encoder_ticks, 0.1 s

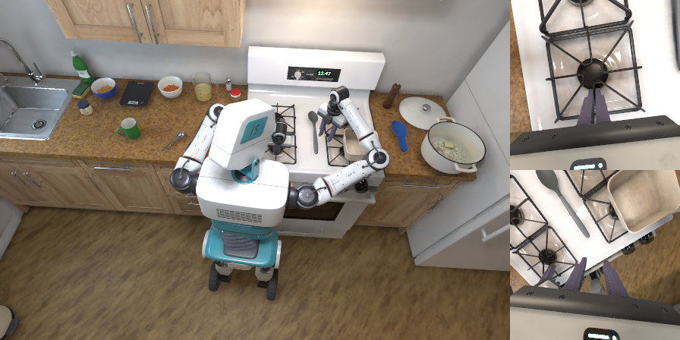R joints 112 58 -89 95 -76 109 75, 447 -330 1127, 0 0 -100, -59 -81 0, 40. L joints 108 -11 -115 80 -82 67 94, 459 -105 937, 25 2 -97, 8 -100 0, 4. Torso joints 389. Base. Camera -523 -103 2216, 55 6 -83, 14 -99 2
3327,2710,1040,3127,1188,3291,2905,40,3274,1923,745,2960,1113,2811,3112,4,389,0,0,2048

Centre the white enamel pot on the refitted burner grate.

3327,2710,1040,3127,1188,3291,2905,40,3276,1922,743,2960,1115,2808,3112,26,389,0,0,2048
